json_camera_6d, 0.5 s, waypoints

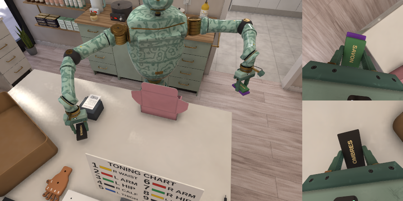R -390 165 1006, 7 80 59, -95 23 -20, 55. L 541 -76 1086, 9 79 61, -91 31 -27, 49. Base. Camera 938, -1 -65 -76
{"right": {"position": [-0.390, 0.165, 1.006], "rotation": [0.293, 0.554, -0.779, -0.954, 0.226, -0.198], "gripper": 0.055}, "left": {"position": [0.541, -0.076, 1.086], "rotation": [0.399, 0.533, -0.747, -0.913, 0.307, -0.268], "gripper": 0.049}, "base": [0.000, 0.000, 0.000]}

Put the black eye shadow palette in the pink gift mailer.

{"right": {"position": [-0.320, 0.073, 0.977], "rotation": [0.042, 0.592, -0.805, -0.999, 0.039, -0.024], "gripper": 0.045}, "left": {"position": [0.541, -0.076, 1.085], "rotation": [0.398, 0.532, -0.747, -0.913, 0.307, -0.268], "gripper": 0.039}, "base": [0.000, 0.000, 0.001]}
